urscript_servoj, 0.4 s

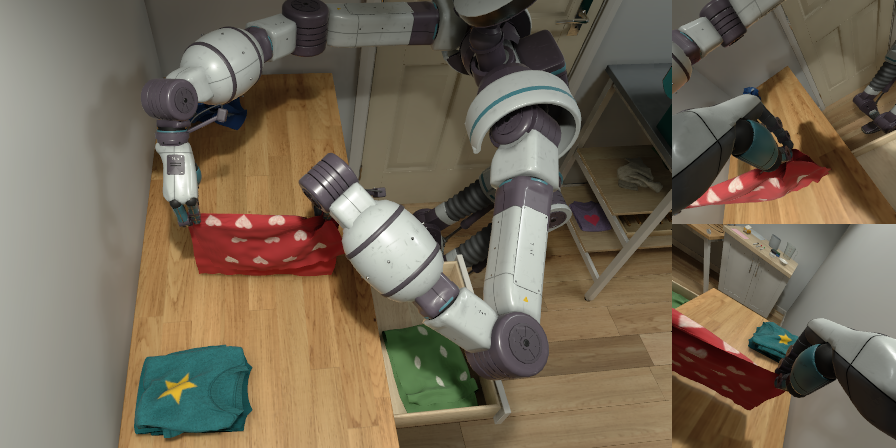R joints 122 -4 -83 51 110 -67 -37, 805 318 1091, 0 -1 -100, 1 100 -1, 0, tips 23 46 154, 30 62 155, 11 61 155. L joints 66 71 -18 124 112 -87 -39, 513 302 1077, 1 1 -100, -8 100 1, 0, tips 25 -53 152, 33 -68 155, 5 -60 152. Torso joints 425. Base. Camera 595 1064 2019, -9 -61 -79, -100 7 5
servoj([2.1263, -0.0784, -1.4534, 0.8919, 1.9152, -1.1677, -0.6414]) # right
rq_move(255) # right
set_thumb([0.023, 0.046, 0.154]) # right
set_index([0.030, 0.062, 0.155]) # right
set_middle([0.011, 0.061, 0.155]) # right
servoj([1.1458, 1.2358, -0.3213, 2.1569, 1.9517, -1.5172, -0.6720]) # left
rq_move(255) # left
set_thumb([0.025, -0.053, 0.152]) # left
set_index([0.033, -0.068, 0.155]) # left
set_middle([0.005, -0.060, 0.152]) # left
set_torso([0.425])
set_base([0.000, 0.000, 0.0000])

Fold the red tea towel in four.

set_thumb([0.025, 0.083, 0.137]) # right
set_index([0.028, 0.038, 0.143]) # right
set_middle([0.007, 0.050, 0.148]) # right
servoj([1.1457, 1.2361, -0.3214, 2.1574, 1.9519, -1.5171, -0.6703]) # left
set_thumb([0.026, -0.082, 0.138]) # left
set_index([0.029, -0.044, 0.144]) # left
set_middle([0.007, -0.054, 0.148]) # left
